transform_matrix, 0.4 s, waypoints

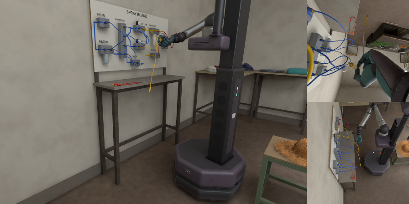R 411 181 1110, 26 89 37, -33 45 -83, 0, tips 17 36 107, 19 51 108, 7 45 63, -11 43 56, -22 42 51. Base. Camera -649 1198 996, 71 -66 -25, -68 -74 2
matrix: 0.906 -0.332 0.261 0.411 -0.093 0.445 0.890 0.181 -0.412 -0.832 0.373 1.110; gripper: 0.000; thumb: 0.017 0.036 0.107; index: 0.019 0.051 0.108; middle: 0.007 0.045 0.063; ring: -0.011 0.043 0.056; little: -0.022 0.042 0.051
base: 0.000 0.000 0.000

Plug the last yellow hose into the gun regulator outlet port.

matrix: 0.832 -0.406 0.377 0.447 -0.120 0.532 0.838 0.176 -0.541 -0.743 0.394 1.040; thumb: 0.018 0.042 0.105; index: 0.020 0.046 0.105; middle: 0.007 0.045 0.064; ring: -0.010 0.043 0.057
